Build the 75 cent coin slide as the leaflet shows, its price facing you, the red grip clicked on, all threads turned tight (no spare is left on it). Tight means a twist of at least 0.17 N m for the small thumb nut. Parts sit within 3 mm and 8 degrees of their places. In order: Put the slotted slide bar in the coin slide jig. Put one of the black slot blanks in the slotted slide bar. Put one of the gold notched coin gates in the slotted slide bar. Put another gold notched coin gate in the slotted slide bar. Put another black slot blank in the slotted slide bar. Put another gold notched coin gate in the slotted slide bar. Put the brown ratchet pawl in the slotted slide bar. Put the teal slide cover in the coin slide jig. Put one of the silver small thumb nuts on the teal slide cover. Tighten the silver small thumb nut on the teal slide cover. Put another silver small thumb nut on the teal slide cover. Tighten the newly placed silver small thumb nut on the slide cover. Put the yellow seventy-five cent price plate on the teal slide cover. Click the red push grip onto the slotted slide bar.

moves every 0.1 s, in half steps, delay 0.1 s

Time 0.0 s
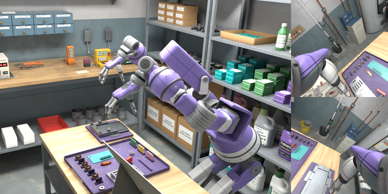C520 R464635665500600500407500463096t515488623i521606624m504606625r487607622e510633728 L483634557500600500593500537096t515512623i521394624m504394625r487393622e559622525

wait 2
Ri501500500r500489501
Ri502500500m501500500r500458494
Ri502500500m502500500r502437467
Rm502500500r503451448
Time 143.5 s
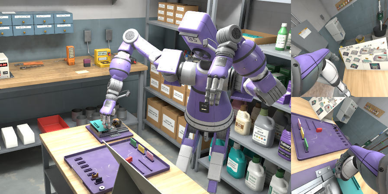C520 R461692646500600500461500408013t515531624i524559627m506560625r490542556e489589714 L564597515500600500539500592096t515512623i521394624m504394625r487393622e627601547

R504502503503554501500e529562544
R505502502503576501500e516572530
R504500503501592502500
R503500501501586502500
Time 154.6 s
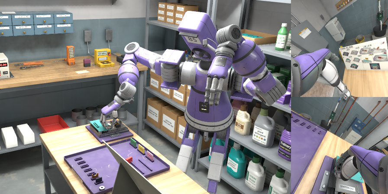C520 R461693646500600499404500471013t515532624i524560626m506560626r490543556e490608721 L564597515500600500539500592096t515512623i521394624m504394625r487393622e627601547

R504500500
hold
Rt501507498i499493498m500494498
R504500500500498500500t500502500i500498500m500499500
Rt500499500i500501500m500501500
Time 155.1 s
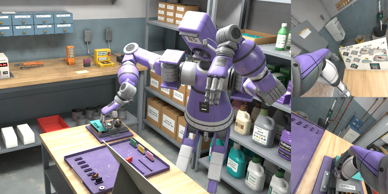C520 R461693646500600500404500473014t516531624i524560626m506560626r490543556e489609720 L564597515500600500539500592096t515512623i521394624m504394625r487393622e627601547

Rt500499500i499501500m500501500
R503502498500490500500t500498500i499502500m500502500
R502502499500468500500t500497500i499502500m500502500
R502502499500442500500t500493500i500508499m500508499r500499502
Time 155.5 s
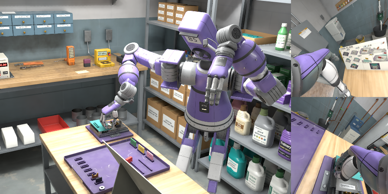C520 R461693646500600500405500469018t515530624i524563626m505562626r490543556e490607721 L564597515500600500539500592096t515512623i521394624m504394625r487393622e627601547

R502502499500414500500t500495500i500509499m501509499r500499505
R502502499500398500500i500508499m501508499r500499505
R500500500500396500500i500505500m501505500r500499506
R497498499498404501500i500501500r500499505
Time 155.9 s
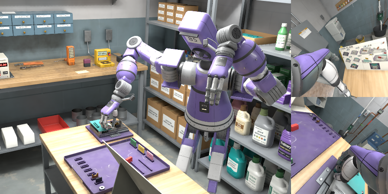C520 R461693646500600500440500420032t515524624i523572625m506571624r490541561e491592716 L565597515500600500539500592096t515512623i521394624m504394625r487393622e627601547

R498498497498402501500i500498501m500501501
R501500497500392500500i500497501m500498501
R502502499501388497500m500497500r500500501e446488411
R502502499501386497500m500497500
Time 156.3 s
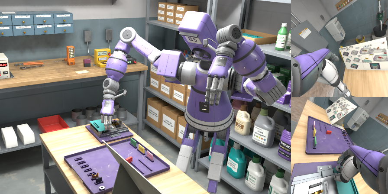C520 R461693646499600500498500400033t515524624i523571626m506573625r490540565e482582701 L565597515500600500539500592096t515512623i521394624m504394625r487393622e627601547

R501502502502388499500
R500500500500386500500t500499501i500498500
R500500500500384500500t500503501i500493500m500495500
R499502498502386499500t500504500m500495500
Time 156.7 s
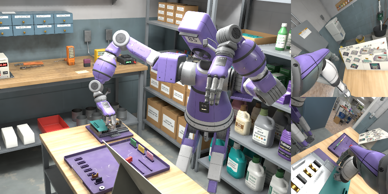C520 R461693646500600500572500431031t515524624i523569626m507570625r490540566e473586689 L564597515500600500539500592096t515512623i521394624m504394625r487393622e627601547

R499502498502400499500t499506500i500493500m500495500
R499502498500420500500t499505500i500493500m500495500
R499502498500448500500t499499500i500493500m500495500
Ri500493500m500494500
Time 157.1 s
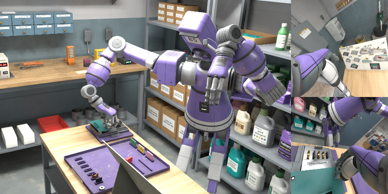C520 R461693647500600500600500501017t517529625i524560626m507563626r490540566e468594682 L564597515500600500539500592096t515512623i521394624m504394625r487393622e627601547

R500502496498508501500t498503499i500497499m500499499
R500502496498534501500t499510498i499496498m500498498r500500499
R498502497498562501500t500517496i499494497m499496497r500500497
R501502497498586501500t501518495i498492497m499493497
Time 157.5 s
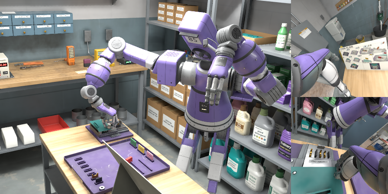C520 R461693647500600501599500490015t516529624i524557626m507561625r490540565e469592684 L564597515500600500539500592096t515512623i521394624m504394625r487393622e627601547

R503502496498600501500r500500497
R501500497500604500500t502516495i498491497m500492497r500500497
R500500496499604498500r500500497
R498500497498604501500
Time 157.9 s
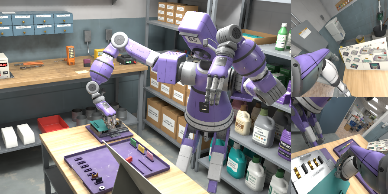C520 R461693647500600501576500435013t515531624i524556626m506561625r490540562e473586688 L565597516500600500539500592096t515512623i521394624m504394625r487393622e627601547

R497500495498602501500t505516495i497494497m500491496r500501497
R496500497498602501500
R497500499500590500500
R498500501500572500500m499492497r500501498
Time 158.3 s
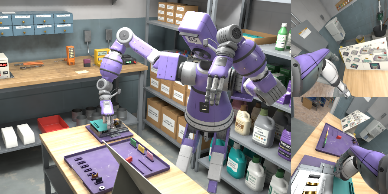C520 R461693646500600500503500400012t517532624i524556625m507561625r490541558e482582701 L565597515500600500539500592096t515512623i521394624m504394625r487393622e627601547

R498500501500546500500
hold
R498500501501504502500
hold
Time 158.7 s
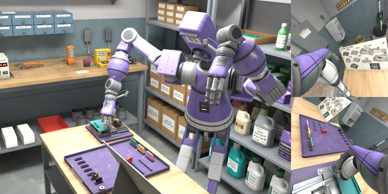C520 R462693646501600500475500403011t517532624i524556625m506561625r490542556e485585707 L565597515500600500539500592096t515512623i521394624m504394625r487393622e627601547

hold
Rt502513496r499501499
R497500502500498500500t501506499i499496499m500496499r500501500
R497502504t500499500i500501500m500499500r500499500
Rm500501500r501499501
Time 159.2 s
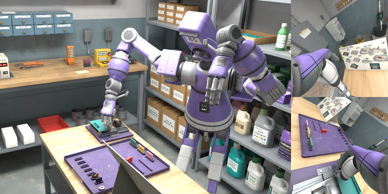C520 R461693646500600500475500403012t517532624i524556625m506562625r490543556e486585707 L565597515500600500539500592096t515512623i521394624m504394625r487393622e627601547

Rt500499500i500501500m500502500
R498502501500496500500t500498500i500502500m500502500
R498502501500492500500t500497500i500503500m500503500
R498502501500476500500t499492500i500512500m500508500r500499504
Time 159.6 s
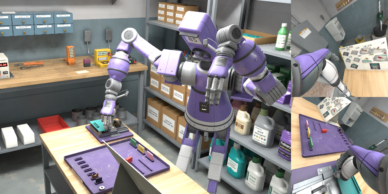C520 R461693646500600499476500403017t517530624i525559626m506564625r491542557e485584707 L565597515500600500539500592096t515512623i521394624m504394625r487393622e627601547

R497502499500456500500t498503500i499500500m501502500r499498509
R499502498500428500500i499499500m501501500e464492442
R502502499500410500500t499502500i499498499
R501502502502416499500t500509498i499495498m500495499r500500501
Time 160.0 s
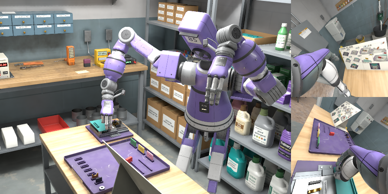C520 R461693646500600499514500401020t516530624i524562626m507567625r490540565e479582697 L565597515500600500539500592096t515512623i521394624m504394625r487393622e627601547

R500502500502434499500t501516495i499492497m499491497r500500497
R499502498500466500500t501520493i499490497m499490496
Rt500518494m500494498r500500497
Rm500494498r500500497
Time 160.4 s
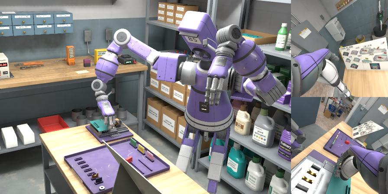C520 R461693647500600500550500413012t518534623i524559624m506563623r490540563e476584692 L564597515500600500539500592096t515512623i521394624m504394625r487393622e627601547

Rt499517494
Rr500501497
Rr500501497
R501502497500504500500
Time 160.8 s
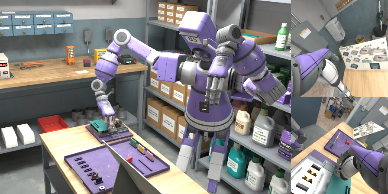C520 R461693647500600500550500414012t518534623i524559624m506563624r490541559e476584692 L565597516500600500539500592096t515512623i521394624m504394625r487393622e627601547

R500502496500524500500t498517494r500501498
R500500496500544500500
R500500496498556501500
R498502497498558501500t500517494i498493498r500501499
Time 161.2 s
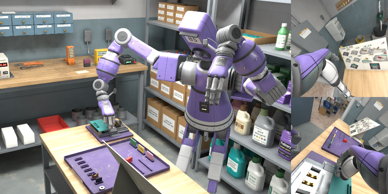C520 R461693647500600501537501407012t516534623i524558624m506563624r490542557e477583693 L565597516500600500539500592096t515512623i521394624m504394625r487393622e627601547

R498502497498538501500
R496502497500516500500
R496502497
hold
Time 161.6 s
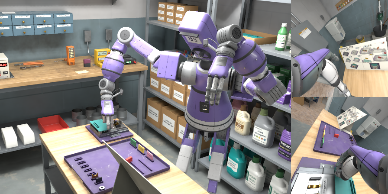C520 R462693647500600500510500401012t515534623i524558624m506563624r490543556e480582698 L565597516500600500539500592096t515512623i521394624m504394625r487393622e627601547

R496500497498506501500
R496500497498534501500
R496500497500566500500
R496500497500584500500
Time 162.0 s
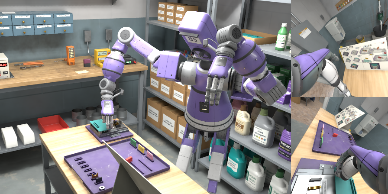C520 R462693646500600500502500400012t515534623i524558624m506563624r490543556e482582700 L565597515500600500539500592096t515512623i521394624m504394625r487393622e627601547

R497500499500580500500t502517494m500493497
R497500499500552500500
R497502502500522500500
hold
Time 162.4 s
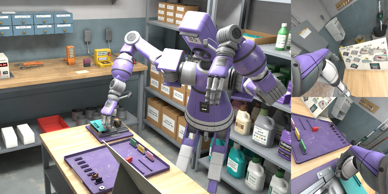C520 R462693646501600499452500412012t515534623i524558625m506564624r490543556e490592716 L565597516500600500539500592096t515512623i521394624m504394625r487393622e627601547

R497500502
R497500502501504502500
R497500502501520502500t504517494i498492497m499492497
R497500502500538500500e518538529
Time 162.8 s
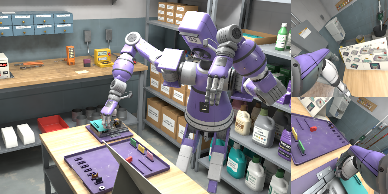C520 R462693646500600500450500414012t515534623i524558625m507564624r490543556e491594718 L565597515500600500539500592096t515512623i521394624m504394625r487393622e627601547

R497500502500548500500
R495500503501548502500
R495500503501532502500
Rt506517494m500491497
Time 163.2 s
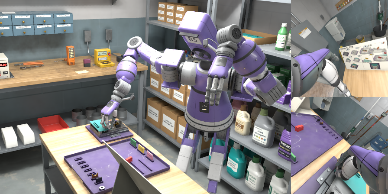C520 R462693646500600499426500432012t514534623i524558624m506564624r490543556e494602723 L565597515500600500539500592096t515512623i521394624m504394625r487393622e627601547

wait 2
Rt503509497i499496498m499495498
Rt499500500i500499500m499500500
Rt500499500i500501500m500501500
R497500504500500500500t500499500i500502500m500502500
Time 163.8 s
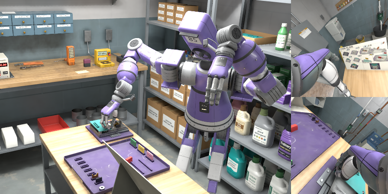C520 R462693646500600500425500434015t514532624i524559625m506565625r490543556e494602723 L565597515500600500539500592096t515512623i521394624m504394625r487393622e627601547

Rt500499500i500502500m500502500
R499502503500496500500t500498500i500502500m500503500
R500502500500480500500t500492500i500508500m500505500r500499504
R500500500500462500500i500510500r500498506
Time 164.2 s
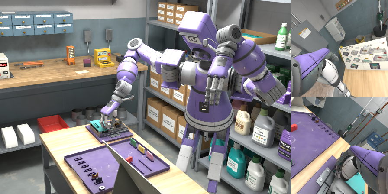C520 R461693646500600500427499432020t514530624i525563625m506568624r490543556e494601722 L564597515500600500539500592096t515512623i521394624m504394625r487393622e627601547

R500500500502442499500i499507500m500504501r500498507
R498500501502432499500r500499505
R497500499500424500500t501499501i499500501m500500501r500500504
R499500498497418499500r500500502
